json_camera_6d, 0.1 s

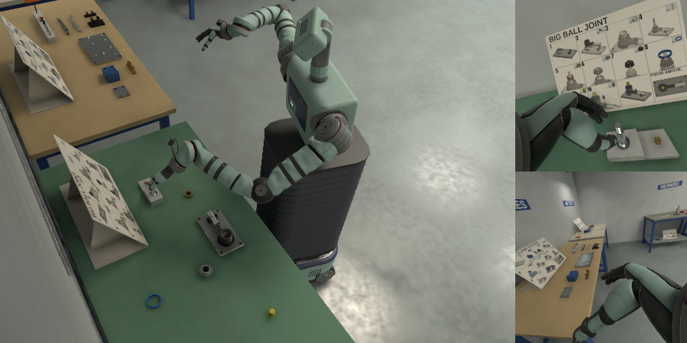R -238 -540 1934, -76 61 20, -32 -63 71, 81, tips 13 -10 103, 18 89 104, 3 90 105. L -377 42 1695, -45 38 81, 57 -58 58, 30, tips 13 -18 105, 20 -61 105, 5 -60 105. Base. Camera 2235, 8 -67 -74
{"right": {"position": [-0.238, -0.540, 1.934], "rotation": [-0.562, -0.476, -0.676, -0.317, -0.630, 0.708], "gripper": 0.081, "thumb": [0.013, -0.010, 0.103], "index": [0.018, 0.089, 0.104], "middle": [0.003, 0.090, 0.105]}, "left": {"position": [-0.377, 0.042, 1.695], "rotation": [-0.688, -0.724, -0.047, 0.569, -0.579, 0.585], "gripper": 0.030, "thumb": [0.013, -0.018, 0.105], "index": [0.020, -0.061, 0.105], "middle": [0.005, -0.060, 0.105]}, "base": [0.000, 0.000, 0.000]}

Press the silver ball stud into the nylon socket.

{"right": {"position": [-0.239, -0.540, 1.934], "rotation": [-0.563, -0.475, -0.677, -0.317, -0.632, 0.707], "gripper": 0.081, "thumb": [0.013, -0.010, 0.103], "index": [0.018, 0.089, 0.104], "middle": [0.003, 0.090, 0.105]}, "left": {"position": [-0.385, 0.051, 1.714], "rotation": [-0.688, -0.724, -0.047, 0.569, -0.578, 0.584], "gripper": 0.030, "thumb": [0.012, -0.018, 0.105], "index": [0.020, -0.061, 0.105], "middle": [0.005, -0.061, 0.105]}, "base": [0.000, 0.000, 0.000]}
